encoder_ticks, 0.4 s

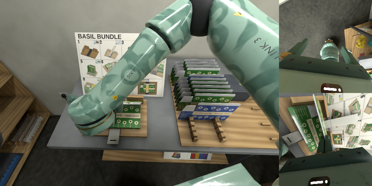R joints 112 -2 -117 115 -150 105 15, 426 0 147, 62 -18 -76, 73 -22 65, 2. L joints 67 8 78 95 60 141 70, 310 586 101, -6 -5 -100, 67 -74 0, 110. Torso joints 353. Base. Head -15 50. Camera 135 -19 536, 62 -17 -77, -26 -97 0
3322,2021,714,3352,345,3241,2219,2,2806,2143,2937,3134,2733,3654,2840,110,353,0,0,2048,1877,2617

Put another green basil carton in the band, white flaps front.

3315,2022,709,3347,340,3235,2222,0,2806,2143,2937,3133,2732,3655,2840,110,354,0,0,2048,1879,2617
